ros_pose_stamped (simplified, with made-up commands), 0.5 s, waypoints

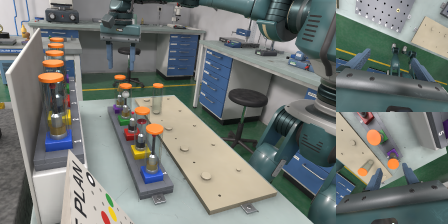R 538 -380 1025, 0 0 -100, 86 -50 0, 54. L 370 251 1159, 0 0 -100, 0 -100 0, 110. Base. Camera 794 304 1213, -49 -76 -42, -86 51 8
right_pose: {position: {x: 0.5384, y: -0.3802, z: 1.0252}, orientation: {x: -0.867, y: -0.498, z: 0.001, w: 0.001}}
right_gripper: {position: 0.0540}
left_pose: {position: {x: 0.3704, y: 0.2506, z: 1.1590}, orientation: {x: 1.000, y: 0.000, z: 0.000, w: 0.000}}
left_gripper: {position: 0.1100}
base: {forward: 0.0000, left: 0.0000, turn_left: 0.000}

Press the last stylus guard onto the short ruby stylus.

right_pose: {position: {x: 0.4591, y: -0.3487, z: 1.0047}, orientation: {x: -0.867, y: -0.498, z: 0.003, w: 0.002}}
right_gripper: {position: 0.0544}
left_pose: {position: {x: 0.3705, y: 0.2505, z: 1.1589}, orientation: {x: 1.000, y: 0.000, z: 0.000, w: 0.000}}
